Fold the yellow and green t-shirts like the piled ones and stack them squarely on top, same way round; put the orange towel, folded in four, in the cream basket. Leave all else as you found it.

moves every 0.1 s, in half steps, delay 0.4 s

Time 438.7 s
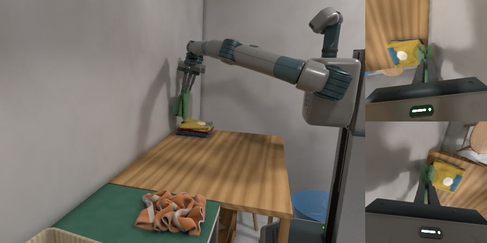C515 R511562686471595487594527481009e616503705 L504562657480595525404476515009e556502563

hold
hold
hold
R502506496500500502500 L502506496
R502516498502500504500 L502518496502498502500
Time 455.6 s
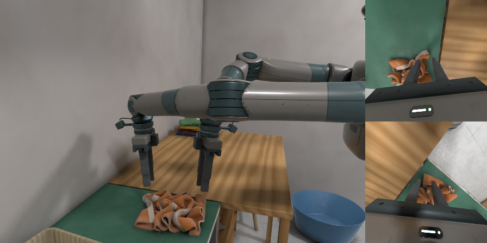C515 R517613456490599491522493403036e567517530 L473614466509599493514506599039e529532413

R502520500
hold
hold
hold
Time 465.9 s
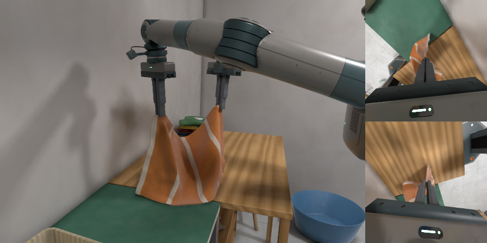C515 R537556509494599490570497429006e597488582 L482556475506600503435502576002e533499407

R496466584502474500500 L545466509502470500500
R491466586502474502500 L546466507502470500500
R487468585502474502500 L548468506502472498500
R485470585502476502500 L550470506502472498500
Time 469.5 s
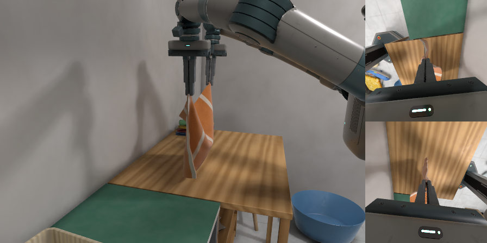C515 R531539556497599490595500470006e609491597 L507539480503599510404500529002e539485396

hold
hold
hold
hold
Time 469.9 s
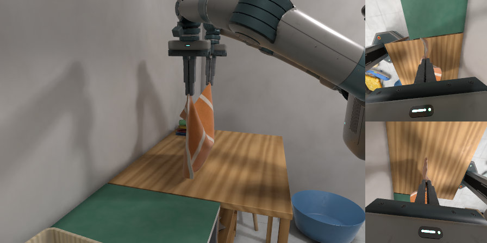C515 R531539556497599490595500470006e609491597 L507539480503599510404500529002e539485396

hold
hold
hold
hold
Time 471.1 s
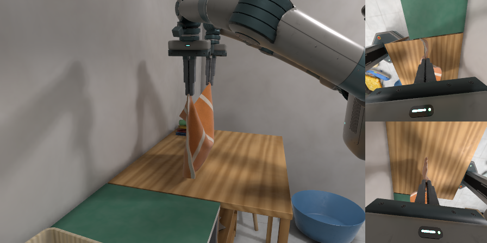C515 R531539556497599490595500470006e609491597 L507539480503599510404500529002e539485396

hold
hold
hold
hold
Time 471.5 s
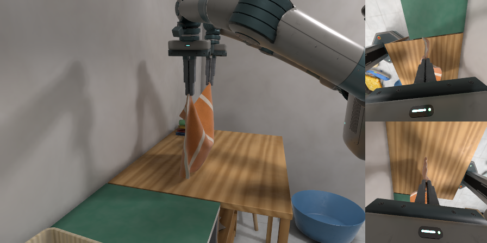C515 R531539556497599490595500470006e609491597 L507539480503599510404500529002e539485396

hold
hold
hold
hold
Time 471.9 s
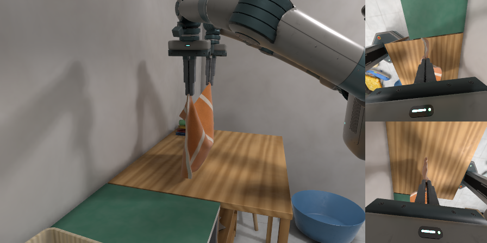C515 R531539556497599490595500470006e609491597 L507539480503599510404500529002e539485396

hold
hold
hold
hold
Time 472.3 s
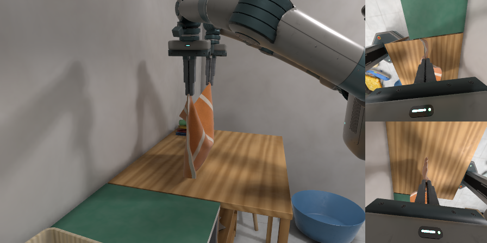C515 R531539556497599490595500470006e609491597 L507539480503599510404500529002e539485396

hold
hold
hold
hold
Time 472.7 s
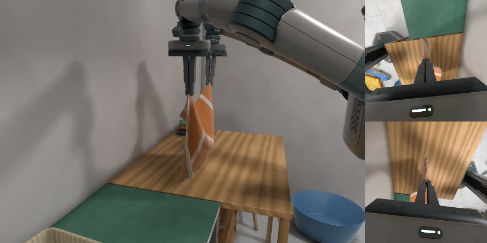C515 R531539556497599490595500470006e609491597 L507539480503599510404500529002e539485396

B500497500
B500487500
R502498500 B500471501
B500457501
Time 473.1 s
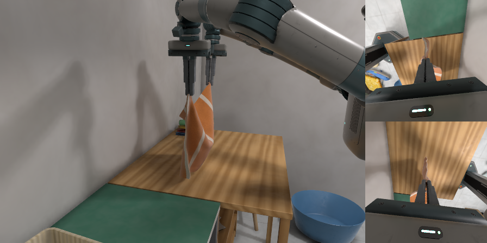C515 R531539556497599490595500470006e609491597 L507539480503599510404500529002e539485396

B500450501
B500453500
B500463500
B500480500
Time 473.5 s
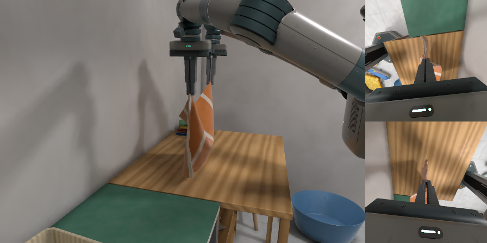C515 R533539561497600491595500470006e611491602 L509539485504599511404500529002e541485401

L497500482
hold
hold
hold
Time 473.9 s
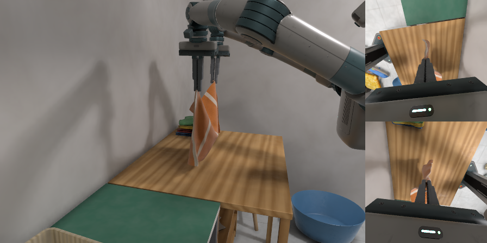C515 R539539581496599489595500470006e617492620 L515539505503600509404500529002e547485419

R507500511498500500500
hold
hold
hold
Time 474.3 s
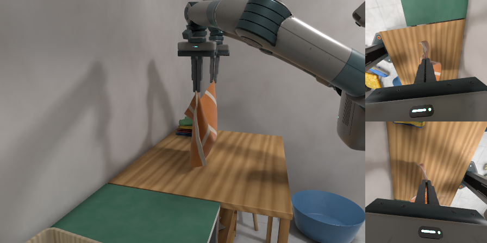C515 R538539579497600491595500470006e616491621 L514539502503599510404500529002e547486419

hold
hold
hold
hold
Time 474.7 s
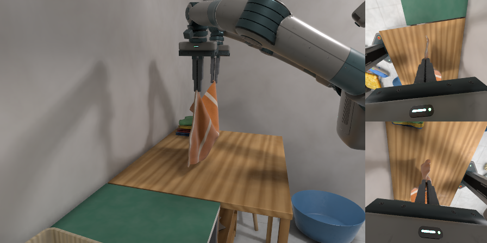C515 R539539581497599490595500470006e617491621 L515539504503600509404500529002e547485421

hold
hold
hold
hold
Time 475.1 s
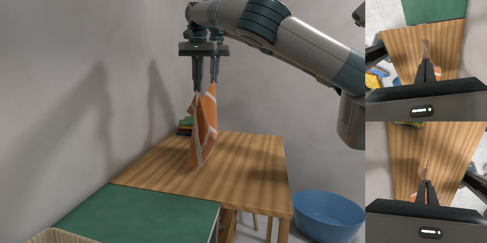C515 R539539580497599490595500470006e617491621 L515539504503599510404500529002e547485420

hold
R508494495 L507494488
R517490489 L512490477
R527484484 L519484459
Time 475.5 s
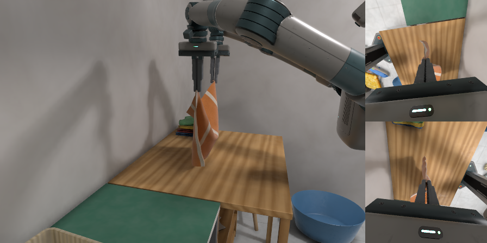C515 R539539580497599490595500470006e617491621 L515539504503599510404500529002e547485420

R536478479 L526478446
R542476475 L531476440
R546476475 L535476436500502500500
R550478476 L537478437
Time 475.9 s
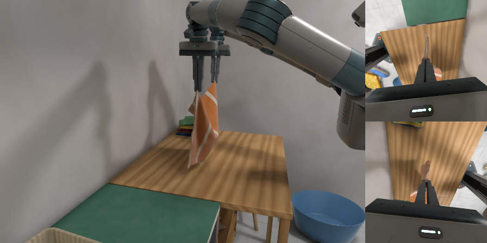C515 R540539580497599490595500470006e617491621 L516538502503599510404500529002e548485419

R554480476 L541480439
R558480476 L545482441
R560484476500502500500 L550484444
R564488477e529490514 L554488448e522496448
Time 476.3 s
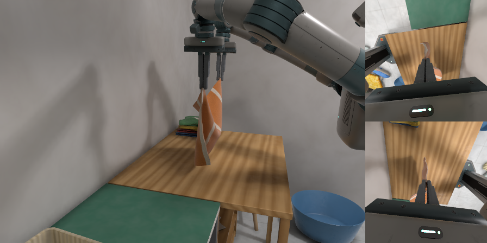C515 R546535576497599490595500470006e620489623 L520535493503599510405499530002e550484410

R566492477e531490514 L560494452e522496450
R570496479498500498500e533492517 L561496457e520498453
R572498481 L565498459500500498500e519500455
R574498482498500496500 L565498463498500496500e517500459
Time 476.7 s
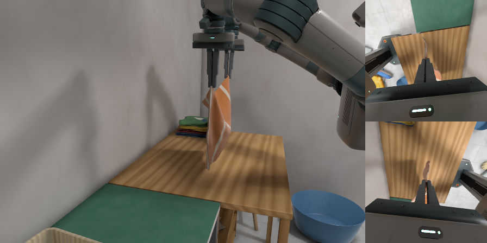C515 R555533572496599490595501470006e625488625 L527532484502599510405499530002e553484399

R573498484 L567500463e517502461
R575500484498500496500 L569498463498500494500e517502465
R575500486498498494500 L569500465498500494500e517504465
R577500488 L569500467498500494500e517504467
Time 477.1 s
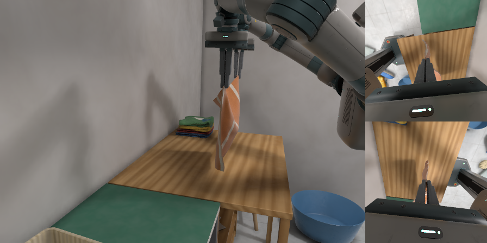C515 R564532569496599490595500469006e631486628 L535532478503599510405499530002e557483391

R577502490498500494500 L571502469498500494500e516502471
R577504490498500494500 L571502469498500494500e516502473
R575504492498500494500 L570502471496500494500e516500475
R565502493498500494500 L560502476498500494500
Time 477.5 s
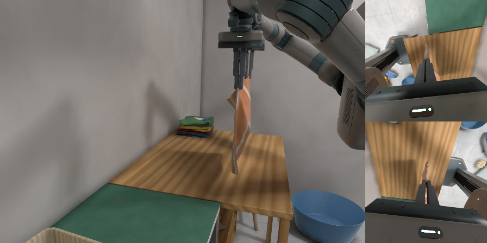C515 R578532567499599489595498470006e637486631 L547532471505599509405502530002e560483384

R552502496498500494500 L550502482
R534500497 L531502490498500496500
L516500495
hold
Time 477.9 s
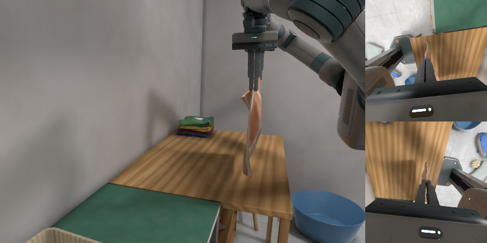C515 R589533565501599489595495470006e643486634 L558533467508599508405505531002e563483379

hold
hold
hold
hold
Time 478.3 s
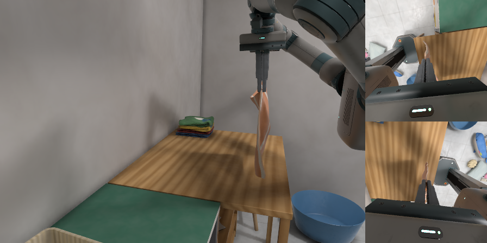C515 R595533565503599488595493470006e646487636 L563533465510599508405507531002e565483377

hold
hold
hold
hold
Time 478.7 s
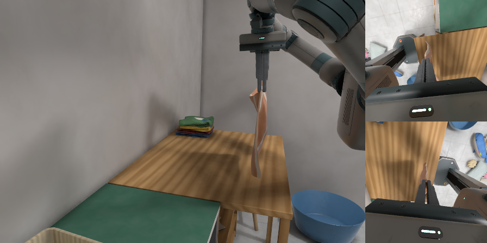C515 R595533565504599488595493470006e646487636 L563533465510599508405507531002e565483377

hold
hold
hold
hold
